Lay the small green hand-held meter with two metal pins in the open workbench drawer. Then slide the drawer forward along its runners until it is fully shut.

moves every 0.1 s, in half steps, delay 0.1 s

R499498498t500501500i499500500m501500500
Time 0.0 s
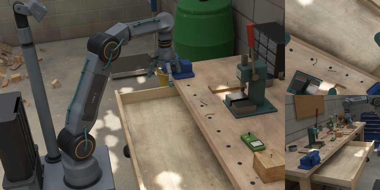C529 R512694635500600500482500598142t500418647i571541647m429541647e452633583

R509502492500502500500t500512500i490494500m510494500
R523510484502508499500
R544522469502516496500t500510499i491495499m509495499
R568534455504524495500t500507499i491495499m509495499
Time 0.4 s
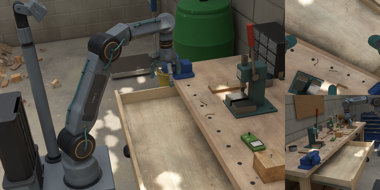C529 R514696633500600500485500599123t500430647i560535647m440535647e453634583

R587544443506532494500t500506500i491495500m509495500
R601550435505536492500t500505500i496497500m504497500
R610554430505540492500t500506500i497498500m503498500
R612556426505540492500t500504501i488493500m512493500
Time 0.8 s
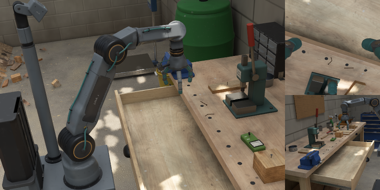C529 R529703624504600503503497600106t500438646i553530647m447530647e460636580

R614558425507540491500t500501500i499499500m501499500
R612558426506540490500t500504500i494497500m506497500
R613556428506540490500t500501500i505503500m495503500
R613556428506540490500
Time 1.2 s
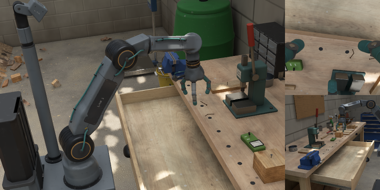C529 R547712613509600504524494597096t500442647i547527647m453527647e471641577

R615556427507540491500
R614558425507542491500
R613558428507542491500
R613558428504540491500
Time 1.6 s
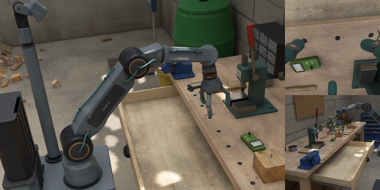C529 R565722602514599505545489589103t500441647i551530647m449530647e482650574

R608554431504538491500
R599550436504536491500
R582542446505530492500
R562532459503524493500
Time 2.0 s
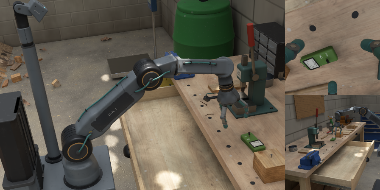C529 R582730592519598504561485578103t500441647i552530647m448530647e494662571

R539518472
R520508486501508497500
hold
hold
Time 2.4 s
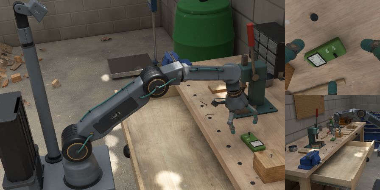C529 R587733588520598503566484573103t500441647i552530647m448530647e497666570

R499498498
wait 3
R497496499
R496494498
hold
hold
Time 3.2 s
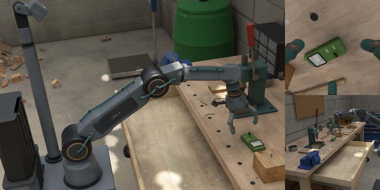C529 R587733588521598503566484573103t500441647i552530647m448530647e497666570

hold
R502500499
R513510499
R530526499
R549550496
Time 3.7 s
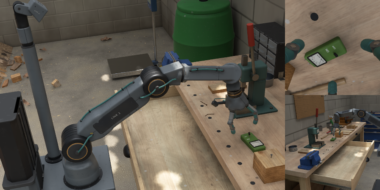C529 R588733588520598503566484573103t500441647i552530647m448530647e499669570

R562570495501502502500
R554580496
R536580497t500508500i495497500m505497500
R515566498t500514500i490494500m510494500
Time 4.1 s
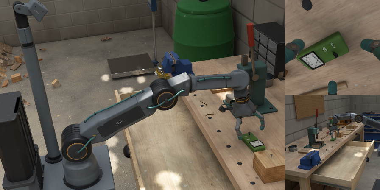C529 R596744588519598503567484573102t500441647i551530647m449530647e507687570

R505550497i490494500m510494500
R501532497i490494500m510494500
Rt500504500i490494500m510494500
R499506498t500510500i490494500m510494500
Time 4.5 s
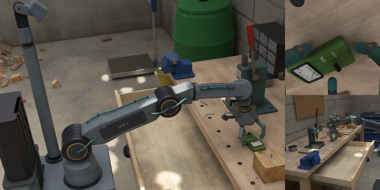C529 R598752588520598504567484573075t500454647i540523647m460523647e508689570

Rt500509498i490495498m510495498
R499500498t500518495i478488493m521488493
Rt500528489i466481483m534480483
R497500499t500530489i465480482m536478481
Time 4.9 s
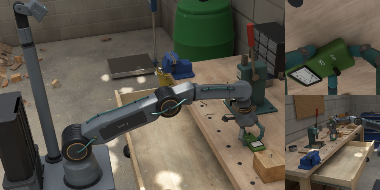C529 R598753588520598504567484573059t500461646i531518646m467520646e508689570

Ri471483485m534477482
Rt500526490i475485487m531477483
R500496500t500524492i476486489m528478486
R498482501t500523492i478487490m527478486
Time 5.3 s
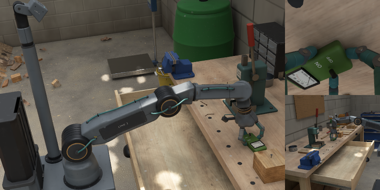C529 R598753588520598503567484573055t500463645i528516645m469521646e508689570

R496464500i478488490
R484444505t500522493i479488491m526478487
R472432507
R465438512
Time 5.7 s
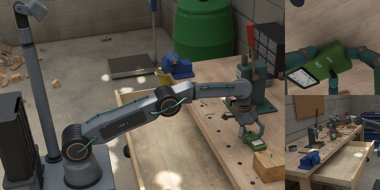C529 R597748588520598504567484573056t500462646i528516645m468520646e506685570

R467450511
R475468505i480489491m525477487
hold
hold
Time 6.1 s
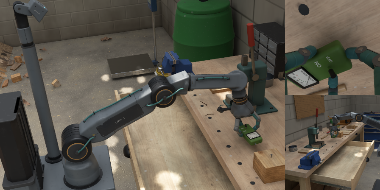C529 R592741590520598504567484573056t500462646i527516645m468519646e503676571

R496496500i481489492
Rt500524492
hold
R496496500m526477486
R482496506498500501500
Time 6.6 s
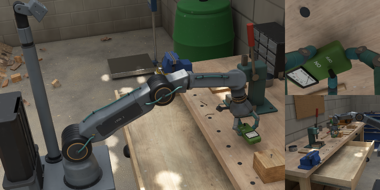C529 R592741590520598504567484573056t500462646i527516644m467519646e502676571

R461498512
R429498526
R399498534498500504500i482489493m526476486
R378496542
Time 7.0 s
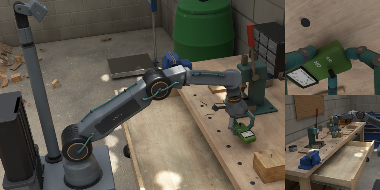C529 R584741593519598503567485573056t500462646i527516644m467519646e496666572

R365498548497500507500
R359498549i483490494
R356500551497500507500
R355500549497500507500t500523492i484490494m524477487
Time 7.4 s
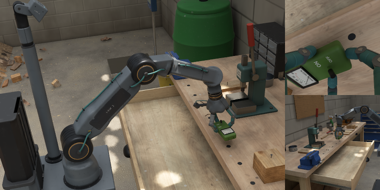C529 R562741601517599502567487573056t500461646i527516645m467519646e483651576

R356500551497500507500
R356502551497500507500t499522493i485491494m523477488
R358506550497500507500
R361520548497500507500i487491495m524477487
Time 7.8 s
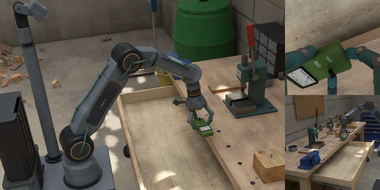C529 R540742610514599500568491573056t500461646i527516645m467518646e470641579

R367536547497500507500
R378564542
R394588537498500504500
R419612528498498504500t499523492i488492495m524476487
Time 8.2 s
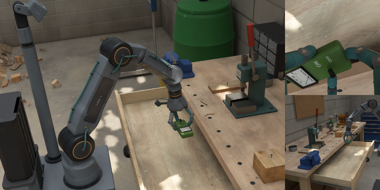C529 R520751617512599498568493573056t500461646i527516645m467518646e463638584

R441628519
R461638512
R474640506t499525491m525476485
R481630504
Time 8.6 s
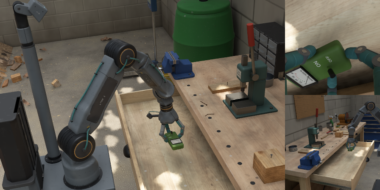C529 R513772620510599497567495574056t500461646i527515645m467518646e468646592

R487614501
R491588501
R495566499
R497548499
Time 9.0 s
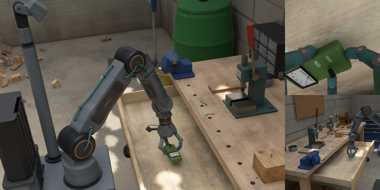C529 R511788620510599497567495574056t500461646i527515645m467518645e475656599

R499538498t499519494i491494497m521484491
R499524498t500507499i497498499m507493498
Rt500499500i501501500m499500500
Rt500497500i502502500m497501500
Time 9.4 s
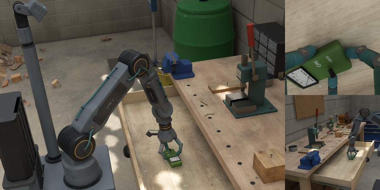C529 R511793620510599498567495574058t500459646i528516645m467519646e478660601

Rt500496500i504503500m496502500
Rt500483500i518511501m485508500
Rt500483500i518511501
Rt500491500i514508501m490506501
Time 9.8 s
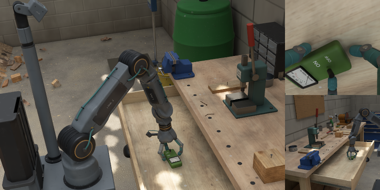C529 R511793620510599498567495574088t500445646i542525646m455526646e478660601

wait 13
R501500497
hold
hold
R500478500
R497456499t500506500i496498500m504498500
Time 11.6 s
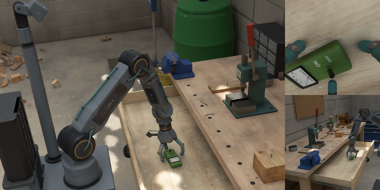C529 R511793620510599498567495574096t500443646i548528647m451528647e478660600

R488422503502498499500
R473400509501494497500t500505500i496498500m504498500
R444392519499488491500t500505500i496497500m504498500
R415396530499482487500i496497500m504498500
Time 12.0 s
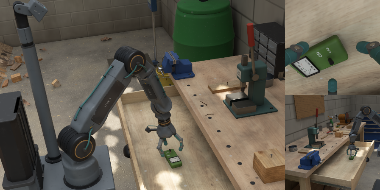C529 R509782621511599498566494575087t500449646i544526647m455526647e469650597

R392406537500478484500t500505500i496497500m504498500
R380416541501476483500t500505500i496498500m504497500
R371428545500476484500t500505500i496498500m504497500
R365442548500476484500t500505500i496498500m504497500
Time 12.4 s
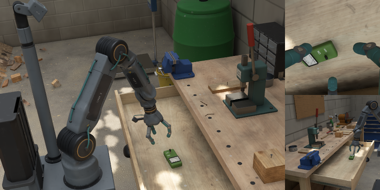C529 R493767627520598500556489582075t500456646i540523647m459523647e451638595

R359460549501478486500t500505500i496498500m505498500
R358474550501478486500t500505500i496498500m505498500
R356486551502480487500t500505500i496498500m505498500
R356494551500480488500t500505500i495497500m505497500
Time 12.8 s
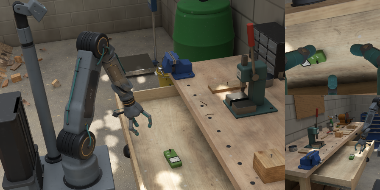C529 R471761635529596502544484588064t500462646i535520647m465521647e434633597

R358508550500482488500t500505500i495497500m505497500
R364524549501482486500t500505500i495497500m505497500
R383560542502486485500t500505500i495497500m505497500
R409594531503488482500t500505500i495497500m505497500
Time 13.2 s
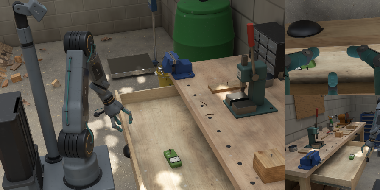C529 R449762644536593505534482592051t500468646i529517647m471517647e421636604

R446622518503494482500t500505500i495497500m505497500
R476634510505496481500t500505500i495497500m505497500
R509620507505498481500t500505500i495497500m505497500
R532594507506498483500t500505500i495497500m505497500
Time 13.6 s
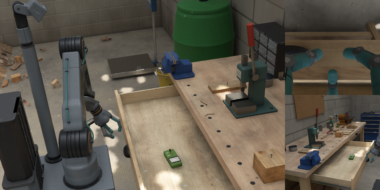C529 R441781647546589508528477593037t500475646i524514647m477514647e413651623

R555560509506500483500t500505500i495497500m505497500
R570532512506500483500t500505500i495497500m505497500
R588514515507500480500t500505500i495497500m505497500
R605506519506500475500t500505500i495497500m502498501
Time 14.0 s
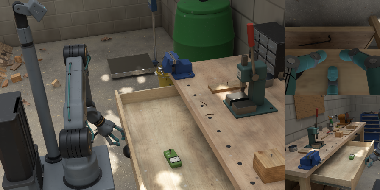C529 R449790649554583510525472593020t500481646i518510647m487508645e416661631

R627504522506500471500t500505500i495497500m501499502
R641502525507500468500t500505500i495497500m501499502
R648502526506500466500t500505500i495497499m501499501
R651502527507500465500t500505500i495497499m502499501
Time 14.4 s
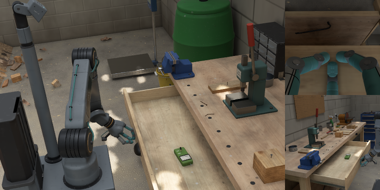C529 R468791653567574513520466592007t500487646i512507647m493504645e427668635

R654502527507500465500t500505500i495497500m502499502
R653502525509500464500t500505500i496498500
R653502525507500465500t500506500i495497500m501499501
R651502527507500465500t500504498i495498498m502499499
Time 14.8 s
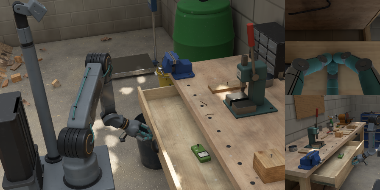C529 R492791657579559515513460590000t500491648i509505648m496503647e442677637

R651500527507500465500t500506497i492496496m505497497
R648500526507500465500t500507497
R643500524507500468500t500506497
R640500524506500471500
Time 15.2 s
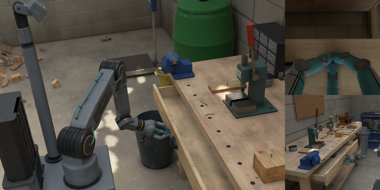C529 R516791662589544516506455589000t500492648i508504648m496503646e456688637

R629500521506500475500m504498498
R616500519504500479500t500505497i493497496
R601500517502498485500
R590498514501498490500i494497496
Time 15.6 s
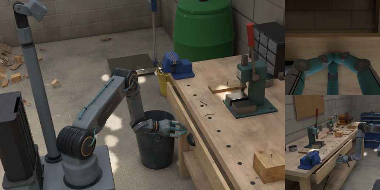C529 R536791665594531517500452588000t500492647i508504647m496503647e466697634

R577498512501498495500
R567498511i494497497
R557498510t500504498m504498498
R549498508i494497497
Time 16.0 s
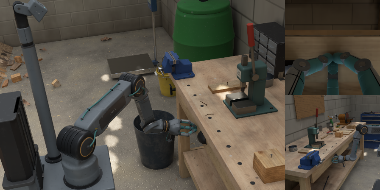C529 R549791667594528518498452588000t500492647i508504647m496503647e472701631

R541496506
R531498505i495497497
R520498502
Rt500509495i488494493m510495494
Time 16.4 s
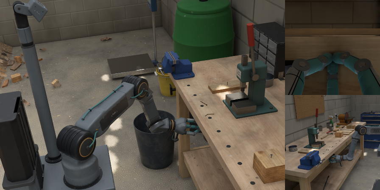C529 R554791669594528518498452588000t500491647i508503647m496503646e474703630

Rt500521487i475486481m523488482
R512498500t500530478i465481466m533481467
Rt500530478i464481466m533481466
Rm533481467
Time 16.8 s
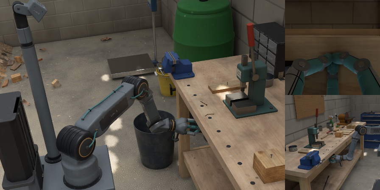C529 R555791668594528518498452588000t500493646i507501646m497503645e475703630

R508496502t500529480i465482468m532481468
R495496499502500499500t500517488i476489480m521487481
R476496495t500494498i500503496m496501497
R447496490t500477500i518513500m478512501
R418496484t500478501i520514501m476513502
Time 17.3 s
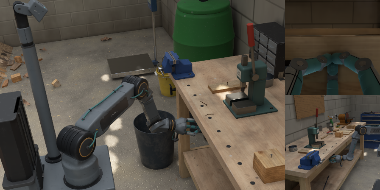C529 R552791668594528518498452587008t500485645i510505644m492505644e473702630

R395488481t500483502i518511503m481511503
R386480477
R388476476
R399474479i501501500
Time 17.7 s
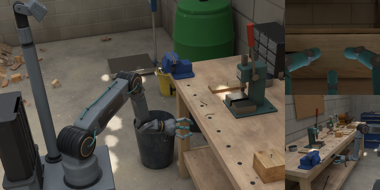C529 R535789665594528518498451587046t500469647i527515647m473515647e465696635

R420476483
R443480487
R467488492
hold
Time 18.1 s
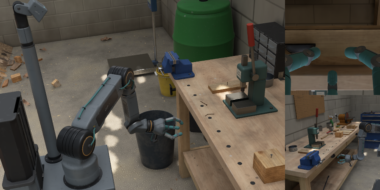C529 R525786663594528518498451587047t500468647i528516647m473516647e458692637

hold
hold
hold
R501498497
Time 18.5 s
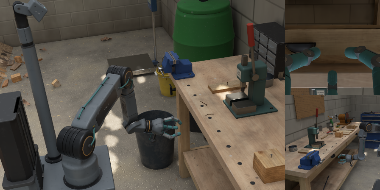C529 R524786663594528518498452587047t500468647i528516647m473516647e457692637

hold
hold
hold
R499498498
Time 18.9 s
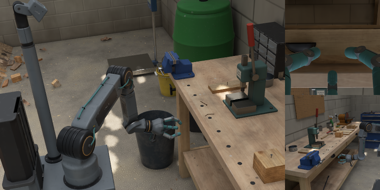C529 R524786663594528518498452587047t500468647i528516647m473516647e458692637

hold
hold
hold
hold
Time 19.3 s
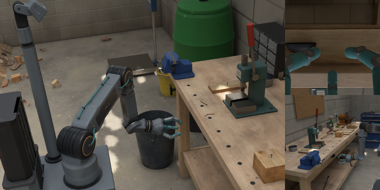C529 R524786663594528518498452587047t500468647i528516647m473516647e458692637

done
